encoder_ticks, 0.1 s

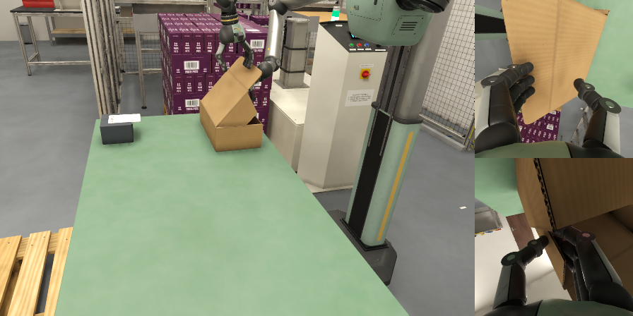R joints 67 52 -136 99 52 -15 -9, 582 -196 123, 83 48 -28, -45 88 19, 0, tips 0 -17 144, 23 0 145, 0 0 146, -23 1 147. L joints 112 -14 -137 56 -56 56 -13, 591 -44 279, -18 0 -98, 98 5 -18, 65, tips 0 43 145, 23 -40 147, 0 -40 147, -23 -40 147. Torso joints 893. Base. Camera 906 1181 587, -23 -85 -48, -97 24 4
2808,2635,505,3177,2634,1873,1951,0,0,-17,144,23,0,145,0,0,146,-23,1,147,3322,1884,484,2689,1406,2681,1904,65,0,43,145,23,-40,147,0,-40,147,-23,-40,147,893,0,0,2048

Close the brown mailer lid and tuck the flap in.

2808,2636,505,3177,2634,1875,1953,0,0,-12,142,23,0,146,0,-8,142,-23,-7,143,3326,1898,505,2722,1402,2656,1913,65,0,42,145,23,-41,147,0,-40,147,-23,-41,147,893,0,0,2048
